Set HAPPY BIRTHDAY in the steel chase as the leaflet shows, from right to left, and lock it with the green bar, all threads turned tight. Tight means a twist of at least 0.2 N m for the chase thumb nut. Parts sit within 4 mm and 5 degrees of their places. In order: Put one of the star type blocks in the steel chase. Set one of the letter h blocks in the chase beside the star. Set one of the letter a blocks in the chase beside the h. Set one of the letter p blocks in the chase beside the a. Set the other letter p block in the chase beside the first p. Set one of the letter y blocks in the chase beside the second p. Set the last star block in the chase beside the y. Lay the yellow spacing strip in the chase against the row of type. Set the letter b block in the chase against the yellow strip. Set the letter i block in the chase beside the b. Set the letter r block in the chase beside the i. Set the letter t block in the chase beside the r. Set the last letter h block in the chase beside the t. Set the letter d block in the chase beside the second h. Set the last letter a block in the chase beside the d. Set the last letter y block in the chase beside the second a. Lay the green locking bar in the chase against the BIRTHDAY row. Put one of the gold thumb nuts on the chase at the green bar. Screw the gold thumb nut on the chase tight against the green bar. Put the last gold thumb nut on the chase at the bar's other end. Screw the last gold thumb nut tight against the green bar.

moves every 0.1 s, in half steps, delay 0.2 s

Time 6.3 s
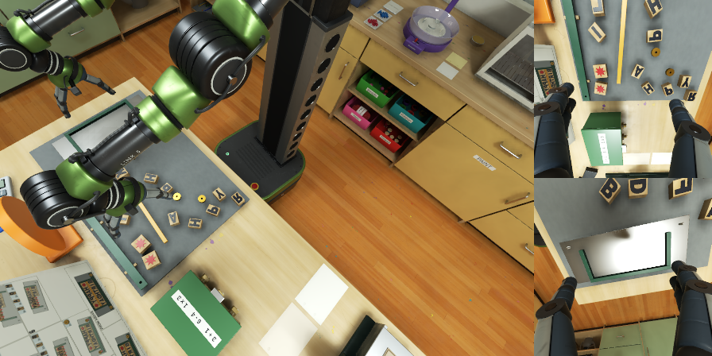C565 R373679391500600500423500436126t500425646i512574647m488574647e422593432 L436667298500600500577500564126t500575645i512426647m488426647e484579339

R502498502 L504496503
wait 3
R504496503
hold
hold
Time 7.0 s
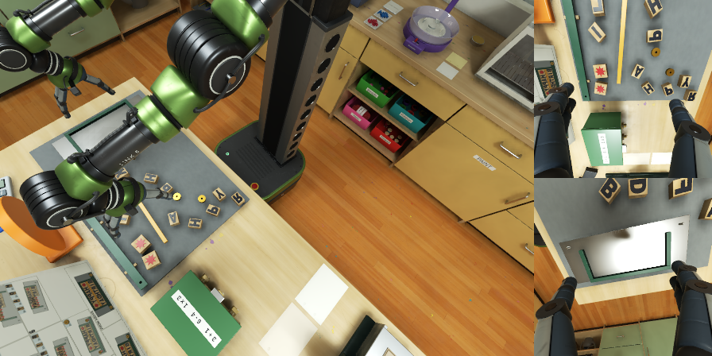C565 R373679391500600500423500436126t500425646i512574647m488574647e422592432 L436667298500600500577500564126t500575645i512426647m488426647e484578339

hold
hold
R498496502498498500500t500501500i500499500m500499500 L506500503498500502500
R474486505486488502500t500509500i500491500m500491500 L511518493489498511500
R451476510472476506500t500512500i500488500m500488500 L520538483481494523500
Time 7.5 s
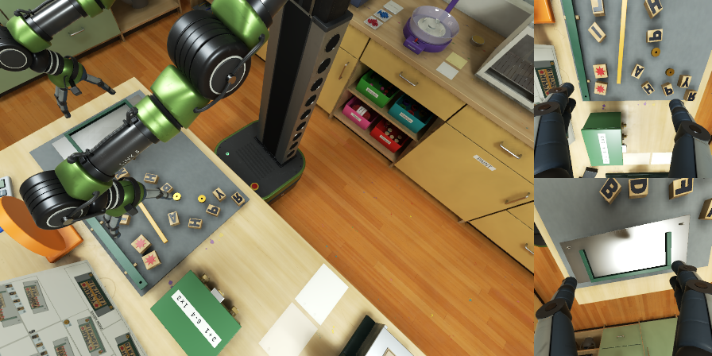C565 R373679391500600500423500436126t500425646i512574647m488574647e422593432 L436667298500600500577500564126t500575645i512426647m488426647e484578339

R436464518465468509500t500511500i500489500m500489500 L534540484474492530500
R435458526465464510500t500510499i500490499m500490499 L545528488470492534500
R435456530467462510500t500511500i500489500m500489500 L552518493470492534500
R438454536469460512500t500511500i500489500m500489500 L556510499468492534500
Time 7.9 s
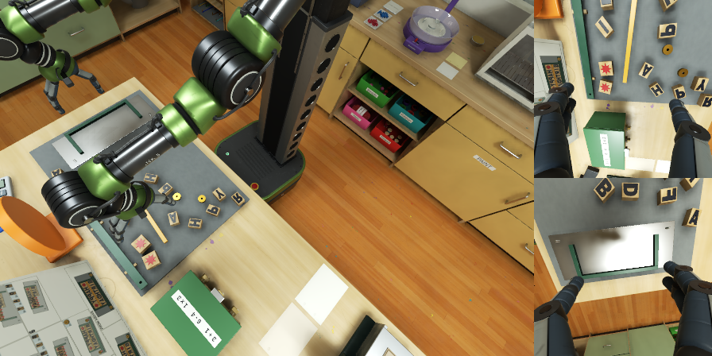C565 R366676392499599488431490429108t500436646i512562647m488562647e422595436 L438672295490599491575513565126t500575645i512426647m488426647e493592345

R434446549470454514500t500512500i500488500m500488500 L567488508466492535500
R434436565470448518500t500511500i500489500m500489500 L581464522464492535500
R434426585473440524500t500511500i500489500m500489500 L593440533464490535500
R439414609477432527500t500511500i500488500m500488500 L601418546464490535500
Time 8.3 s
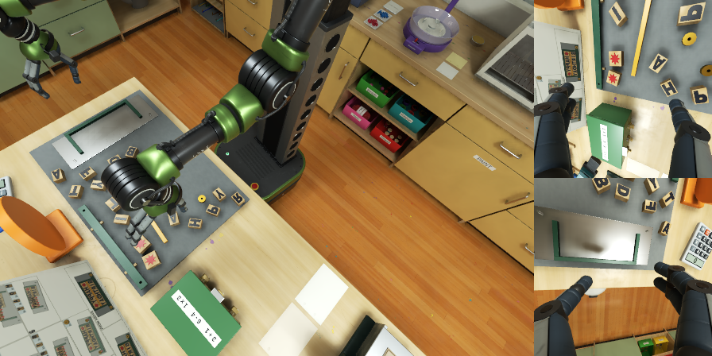C565 R354668397498595468451471418082t500450646i512549647m488549647e421598444 L447674294472592472566540564126t500575645i512426647m488426647e513609359

R450410631486428530500t500511500i500489500m500489500 L599402552466492533500
R464410648496428531500t500505499i500496499m500496499 L591396553467492528500
R477416656504430532500t500502500i500498500m500498500 L577402549473494524500
R492420658514434529500t500504499i500497499m500497499 L559418539480494519500
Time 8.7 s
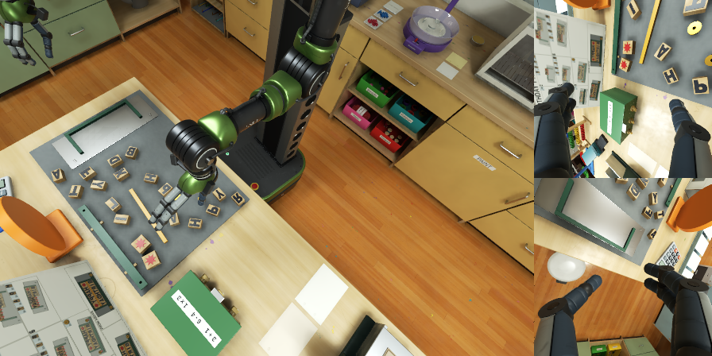C565 R343654414500589454490454412055t500463646i512535647m488535647e422602455 L463661300456576452552565556126t500575645i512426647m488426647e536619381

R502424659519438526500t500512498i500490499m500490499 L542440527485496512500
R512428660527442523500t500501500i500499500m500499500 L524466513
R522432660533446520500t500498501i500500501m500500501 L511486505496500502500
R530432659536450518500i500503501m500503501
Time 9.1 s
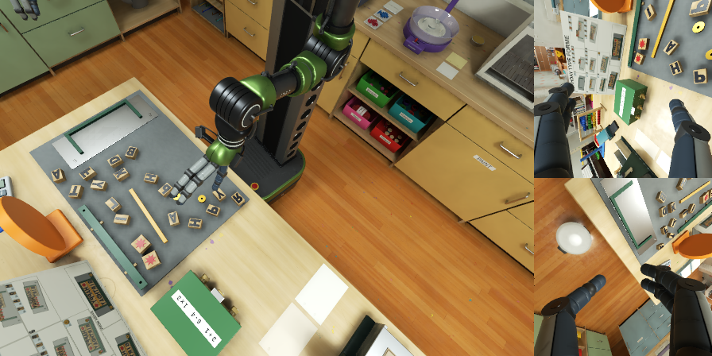C565 R340640441502591458533460415044t500470645i512530646m488530646e426606465 L474646308450563441542577548126t500575645i512426647m488426647e549619396

R540434654538456513500
R543434646539462509500
R545442629537468505500 L504500501
R540452606533476504500
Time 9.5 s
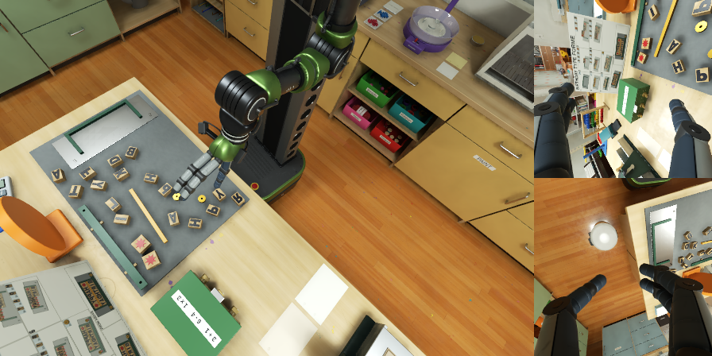C565 R344628470501598478562482423046t500468646i512531647m488531647e431610472 L475644308449562440541579546126t500575645i512426647m488426647e550619397

R532466575525482503500
R517478540
R508490515
hold
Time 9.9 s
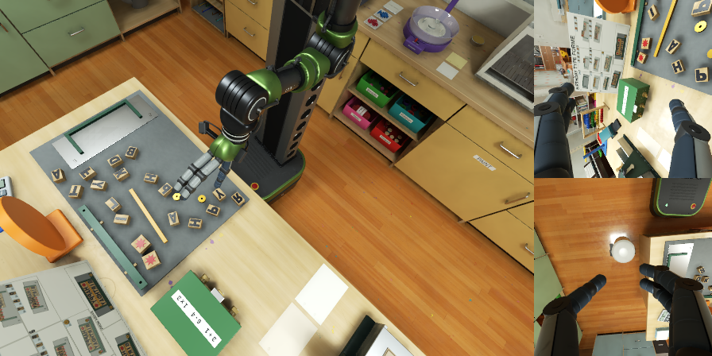C565 R350619490500600497574498433046t500468646i512531647m488531647e435611476 L475644309449562440541579546126t500575645i512426647m488426647e550619397

L502500500
hold
hold
hold
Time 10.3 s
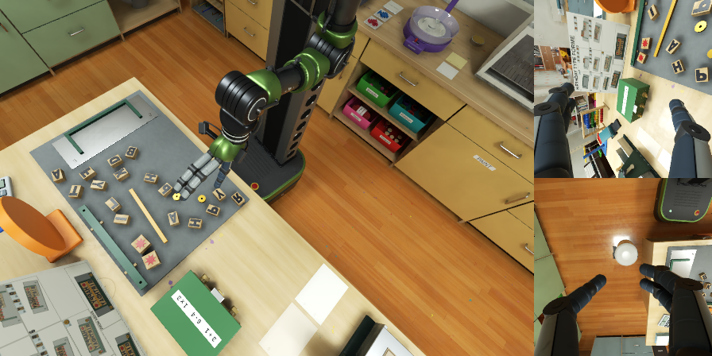C565 R351618492500600500575500434046t500468646i512531647m488531647e435612476 L475644308449562440541579546126t500575645i512426647m488426647e550619397

R506496501 L506500501
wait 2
R504498499
L502498500
hold
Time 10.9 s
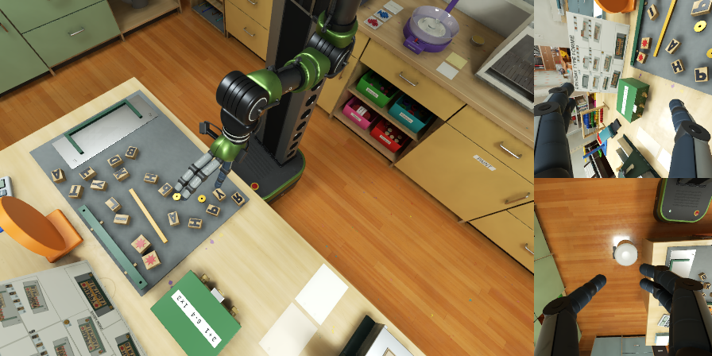C565 R351618492500600500575500434046t500468646i512531647m488531647e435612476 L475645309449562440541579546126t500575645i512426647m488426647e551619397

hold
B500500504
B500500512
B500500523
B500500534
B500500544
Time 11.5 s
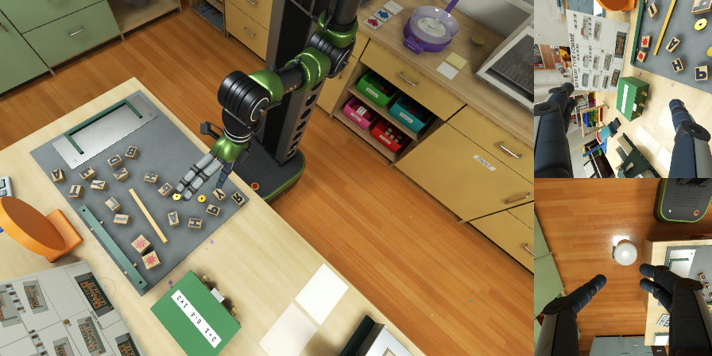C565 R350618489500600500576500435046t500468646i512531647m488531647e435612475 L477644308450562439540579547126t500575645i512426647m488426647e551619398

B500500553
B499500561
B499500567
B500500573
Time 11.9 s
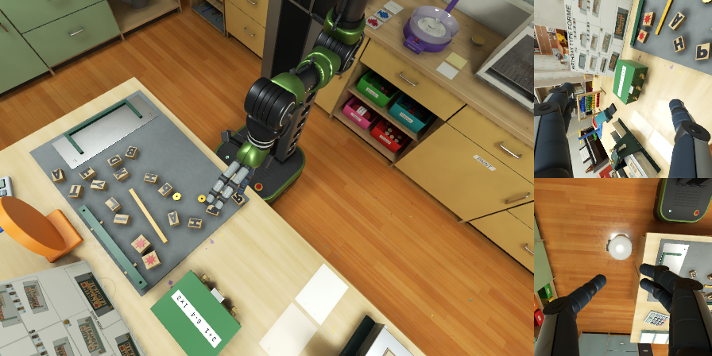C565 R346618468500600500583500445046t500468646i512531647m488531647e432612464 L494644303458562434534579551126t500575645i512426647m488426647e557619401

B500500578
B500500581
B499500582
B500500582
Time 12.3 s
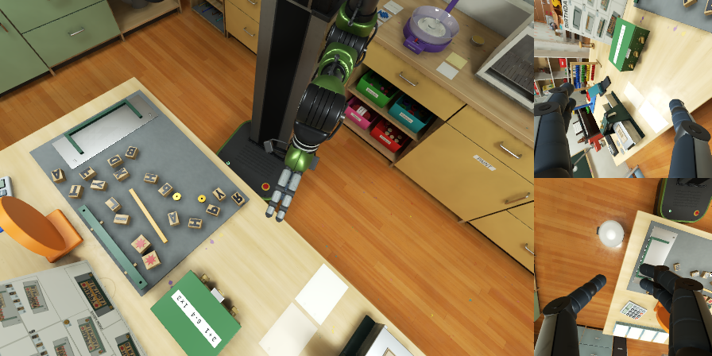C565 R345618430500600500593500464046t500468646i512531647m488531647e430612444 L525644300473562426523579558126t500575645i512426647m488426647e565619409

B500500580
B500500577
B499500573
B499500568
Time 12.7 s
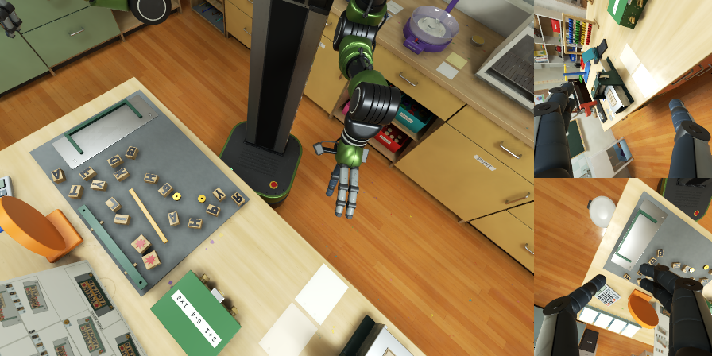C565 R354618388500600500599500487046t500468646i512531647m488531647e432612422 L559644305491562422508579561126t500575645i512426647m488426647e572619420

B500500561
B500500553
B500500543
B500500534
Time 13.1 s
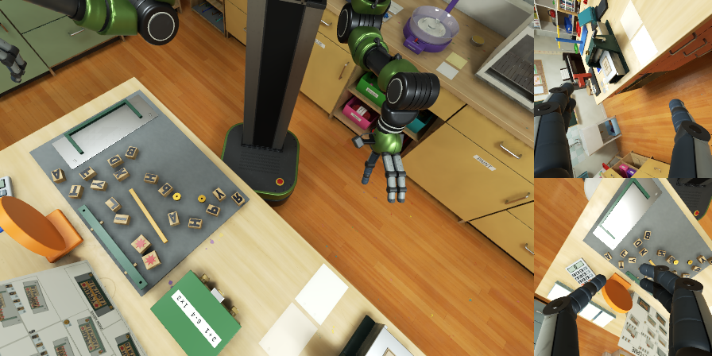C565 R369618355500600500600500507046t500468646i512531647m488531647e439612404 L587644315507562422496579562126t500575645i512426647m488426647e576619431

B500500524
B500500513
hold
hold
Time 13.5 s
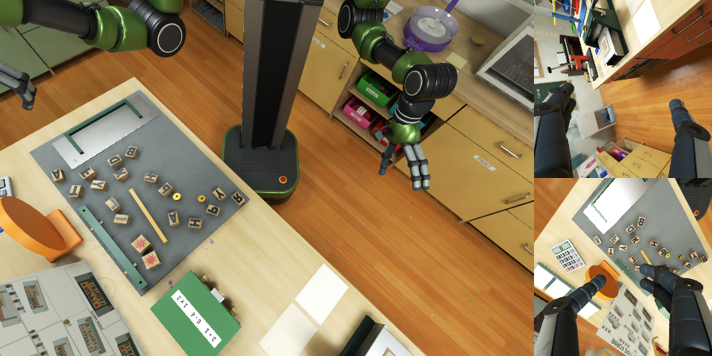C565 R379618339500600500598500518046t500468646i512531647m488531647e444612395 L600645322515562423489579561126t500575645i512426647m488426647e577619436

hold
hold
hold
R509522493500494500500
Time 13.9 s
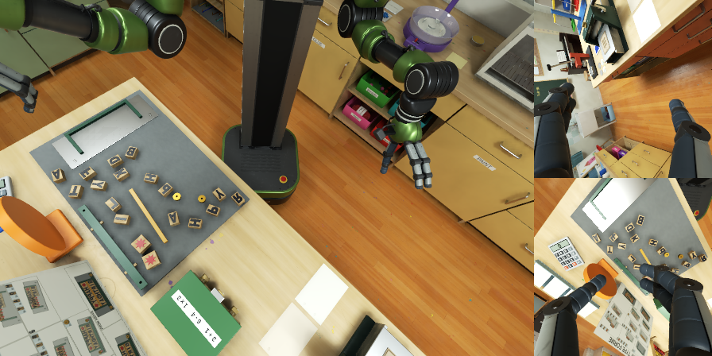C565 R380618339500600500598500518046t500468646i512531647m488531647e444612395 L601644323516562423489579561126t500575645i512426647m488426647e577619437

R514550484500488500500
R523586473500480500500
R528608464500476500500
R535628455500470500500
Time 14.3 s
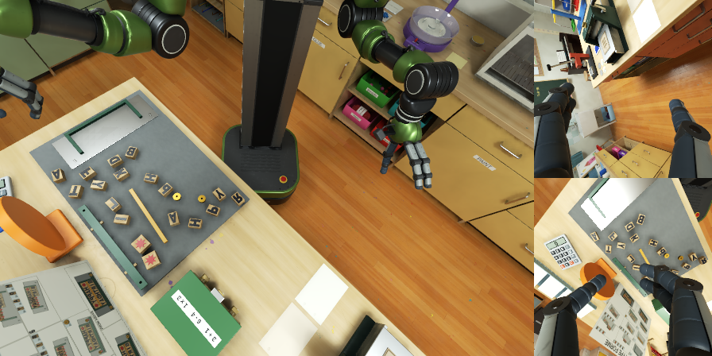C565 R381624337500600500597500522046t500468646i512531647m488531647e446612396 L601644323516562423489579561126t500575645i512426647m488426647e577619437

R538638451498468500500
R538642451498466500500
R538644451498466500500
R538644451498466500500
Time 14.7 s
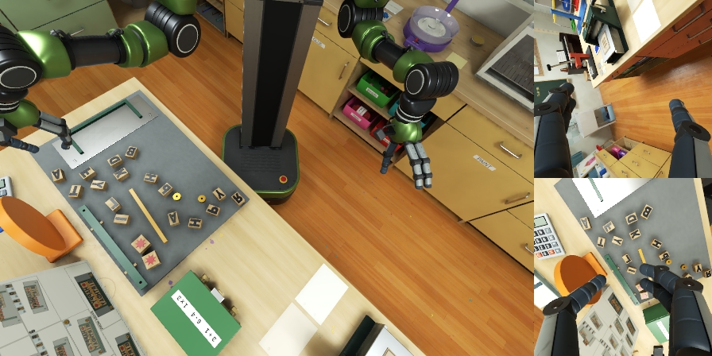C565 R387646329500600501592499539046t500468646i512531647m488531647e452615400 L601644323516562423489579561126t500575645i512426647m488426647e578619437

R538644451498468500500
R538644451496468501500
R536642451496468502500
R534636453498468502500
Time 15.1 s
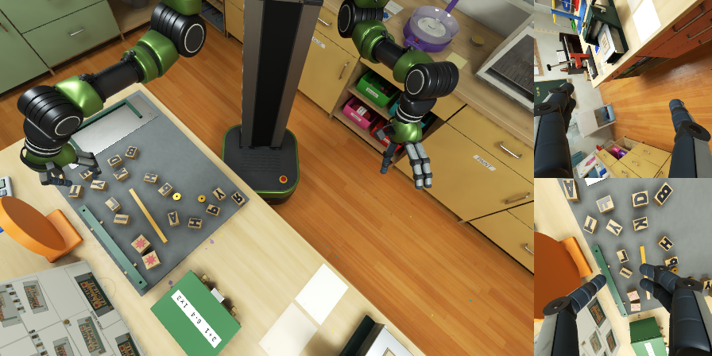C565 R393671320501600501583499556046t500468646i512531647m488531647e455616402 L601644323516562423489579561126t500575645i512426647m488426647e578619437

R533624456498470500500
R527602462498474500500
R521578471498480500500
R512546484
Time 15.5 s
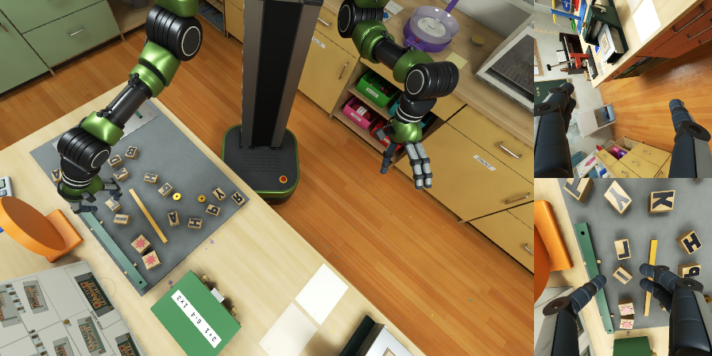C565 R399694312500600501571499571046t500468646i512531647m488531647e453614396 L601644323516562423489579561126t500575645i512426647m488426647e577619437

hold
R502504500
R500498502498500500500
hold
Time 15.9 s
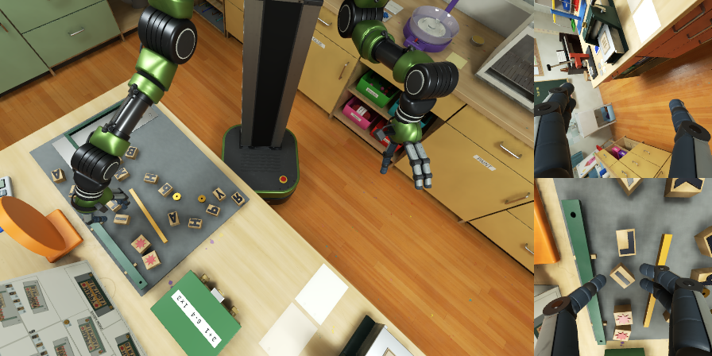C565 R401703309500600501566499575046t500468646i512531647m488531647e451612391 L601644323516562423489579561126t500575645i512426647m488426647e577619437

B501501500
B507506500
B518516500
B529527500
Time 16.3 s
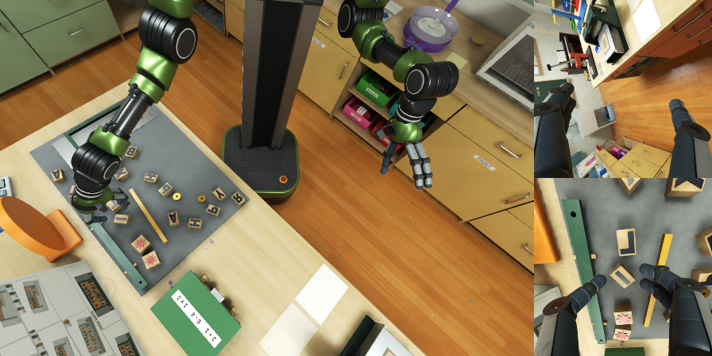C565 R401703308500600500566500575046t500468646i512531647m488531647e451612391 L601644323516562423489579561126t500575645i512426647m488426647e578619437

B536534500
B538536500
B535532500
B527524500
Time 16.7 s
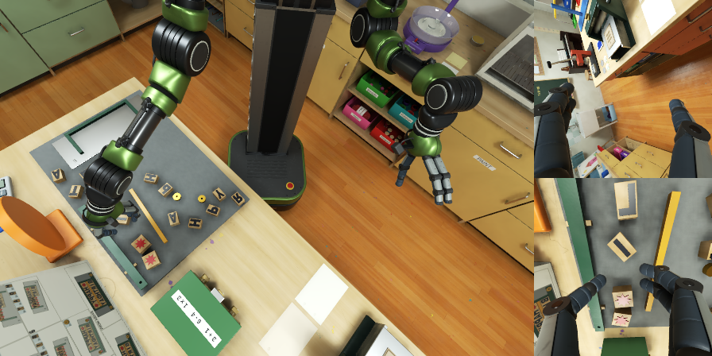C565 R410703299500600500566500575046t500468646i512531647m488531647e461612381 L610644313516562423489579561126t500575645i512426647m488426647e587619426

B515513500
hold
hold
hold
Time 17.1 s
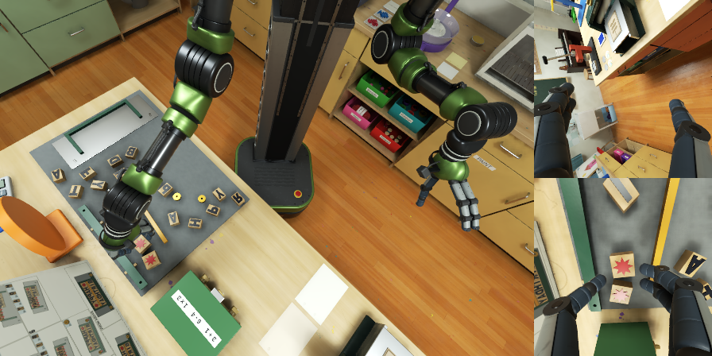C565 R423703286499600501566500575046t500468646i512531647m488531647e472612370 L623645300515562423489578561126t500575645i512426647m488426647e598619415

hold
hold
hold
hold
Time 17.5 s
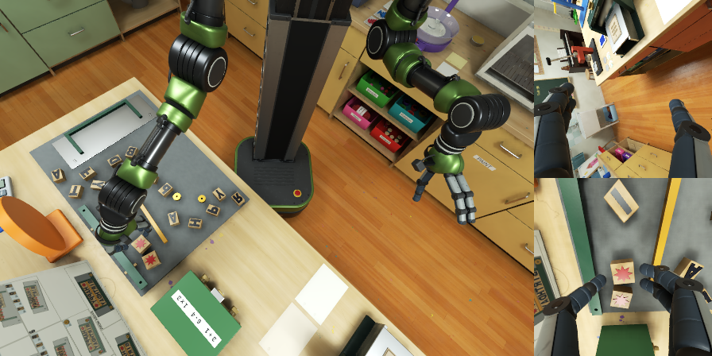C565 R421703288500600500566500575046t500468646i512531647m488531647e472612370 L621644302516562423489579561126t500575645i512426647m488426647e598619415

hold
hold
hold
hold
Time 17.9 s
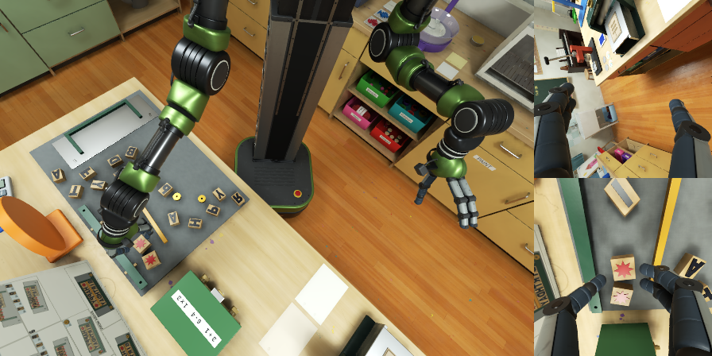C565 R422703287500600500566500575046t500468646i512531647m488531647e472612369 L622645301516562423489578561126t500575645i512426647m488426647e598619415

hold
R508508497500498500500
R511520495500496500500 L502500502
R510534497
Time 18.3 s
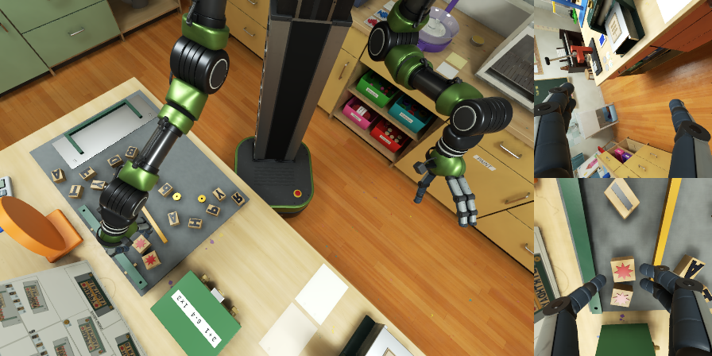C565 R422703287500600500566500575046t500468646i512531647m488531647e472612369 L622644301516562423489579561126t500575645i512426647m488426647e598619415

R506538497
R502538500
R500530500
R500522502
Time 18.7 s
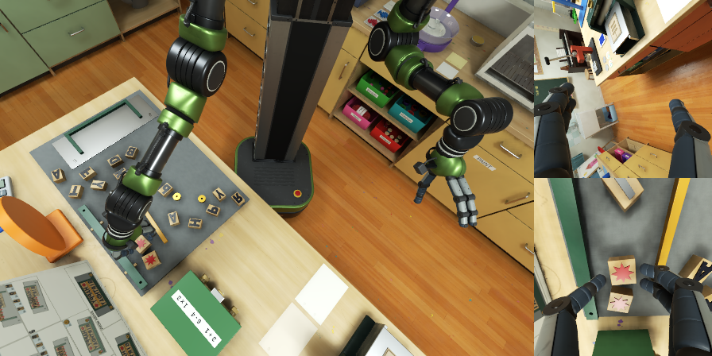C565 R423709286500600500564500576046t500468646i512531647m488531647e471611366 L622644301516562423489579561126t500575645i512426647m488426647e598619415

R501514504
hold
hold
hold
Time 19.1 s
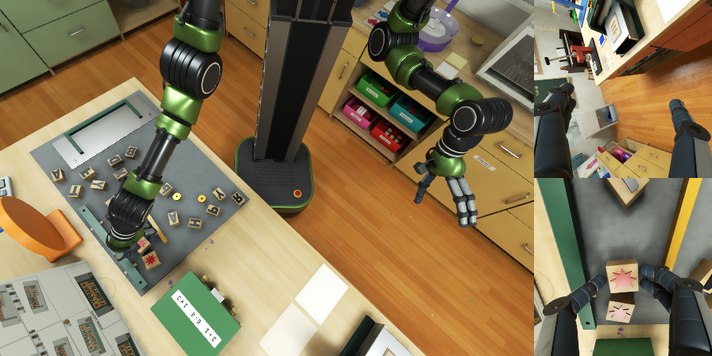C565 R423713286500600500564500576046t500468646i512531647m488531647e469608362 L622645301516562423489579561126t500575645i512426647m488426647e598619415

hold
hold
R500498500
hold
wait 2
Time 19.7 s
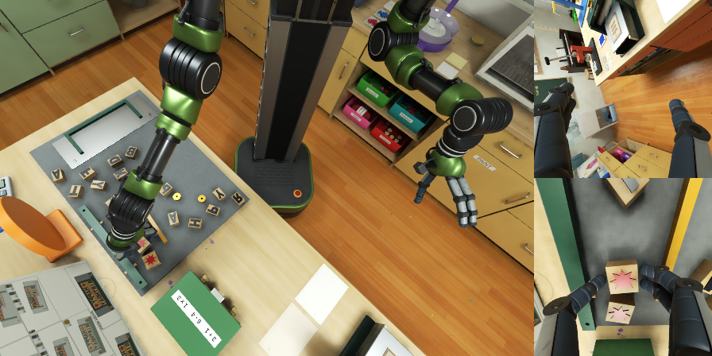C565 R423713286500600500564500576046t500468646i512531647m488531647e469608362 L622644301516562423489579561126t500575645i512426647m488426647e598619415

Rt500505500i500495500m500495500
hold
Rt500506500i500495500m500495500
Rt500506500i500495500m500495500
Rt500502500i500499500m500499500
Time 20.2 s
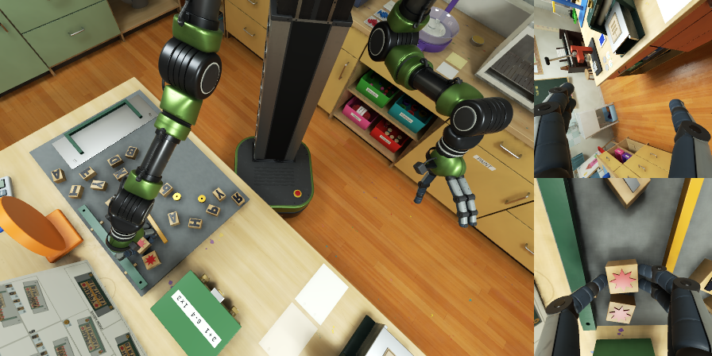C565 R423713286500600500564500576039t500472646i512527647m488527647e468608362 L622644301516562423489579561126t500575645i512426647m488426647e598619415

Rt500505498i500496499m500496499
Rt500509497i500493498m500493498
Rt500511496i500491497m500491497
R500496502
R500488502t500511497i500490498m500490498
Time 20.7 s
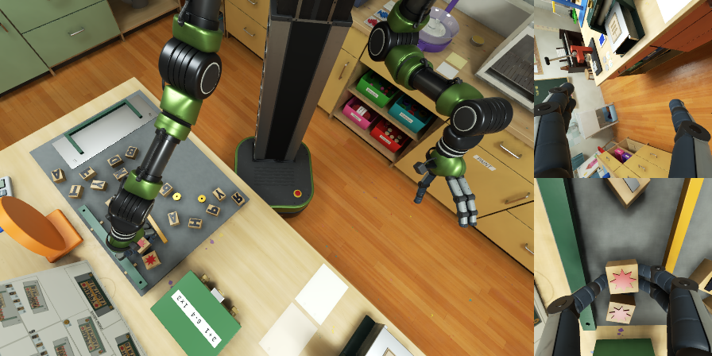C565 R423713286500600500564500576036t500474645i512526647m488526647e468608362 L622644301516562423489579561126t500575645i512426647m488426647e598619415

R500478502
R502464502
R501456504
R498454518500504500500
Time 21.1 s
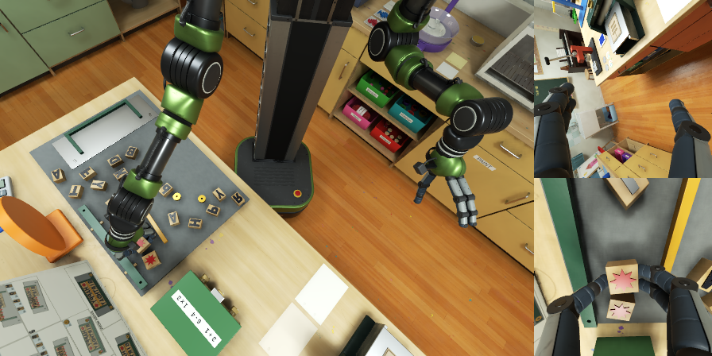C565 R423711286500600500564500576035t500474645i512526647m488526647e469609363 L622644301516562423489579561126t500575645i512426647m488426647e598619415

R490458535500512500500
R481470569500524500500
R470482599500536500500
R462492626500548500500
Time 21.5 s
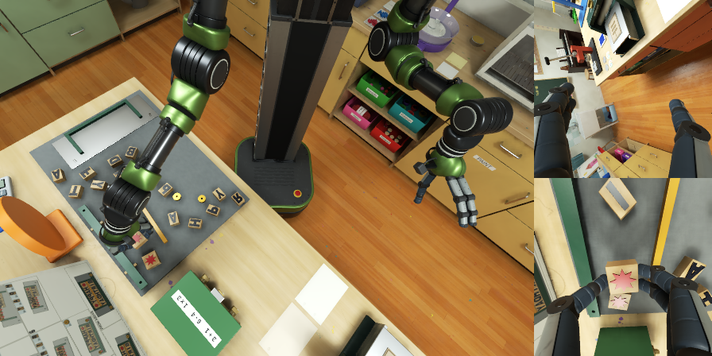C565 R422704289500600500568500574035t500474645i512526647m488526647e472612370 L622645301516562423489579561126t500575645i512426647m488426647e598619415

R458496642500554500500
R455498651500558502500
R455498653500558502500
R453498653502558502500
